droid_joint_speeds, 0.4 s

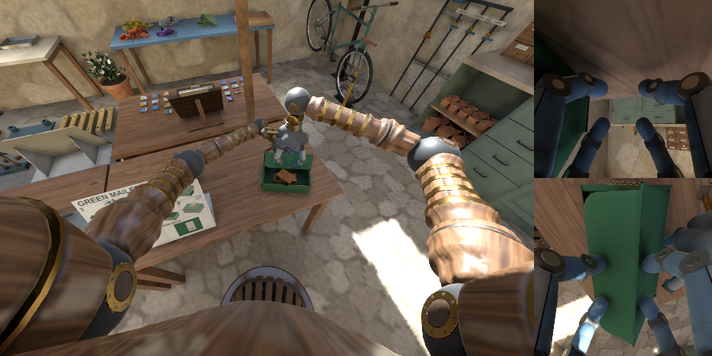R joints 29 74 -86 104 73 -97 116, 653 -37 1009, 4 0 -100, 73 -69 3, 69, tips 0 -44 179, 45 2 179, 2 45 179, -44 0 179. L joints 18 58 -80 53 105 -56 -118, 809 -98 850, 0 -74 -67, 71 47 -53, 60, tips 0 40 179, 39 0 179, 0 -40 179, -39 0 179. Torso joints 394. Base. Camera 110 7 1627, 56 6 -83, 10 -99 0

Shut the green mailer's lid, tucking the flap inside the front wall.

[0.00, 0.00, -0.01, 0.01, 0.00, 0.00, 0.01, 0.66, 0.000, 0.000, 0.000, -0.002, -0.002, -0.003, -0.002, -0.004, 0.000, -0.001, 0.003, 0.001, 0.00, 0.00, 0.00, 0.01, 0.00, 0.00, 0.00, 0.69, 0.000, 0.000, 0.000, 0.000, 0.000, 0.000, 0.000, 0.000, 0.000, 0.000, 0.000, 0.000, -0.002, 0.000, 0.000, 0.000]
